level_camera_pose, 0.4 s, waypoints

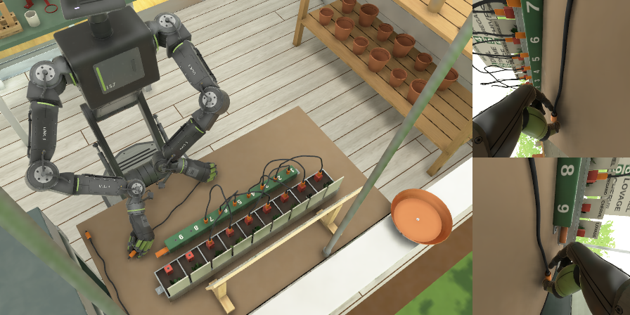R -318 1395 478, -45 61 -65, 82 -1 -58, 13, tips 14 27 124, 15 66 126, 7 44 74, -10 40 66, -21 39 60. L -62 1395 814, 50 61 61, -78 1 63, 12, tips 14 -27 124, 15 -66 126, 7 -43 74, -10 -40 66, -22 -39 60. Base. Camera 2206, 2 85 53, 100 -3 0
R420849370455561435582499442013t500500500i500500500m500500500r500500500l500500500 L484849454550561561422501563012t500500500i500500500m500500500r500500500l500500500 B500500500

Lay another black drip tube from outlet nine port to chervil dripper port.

R420849370455561435582499442007t503506500i501493500 L484850454550561561422501563007t501495500i500504499l501500500
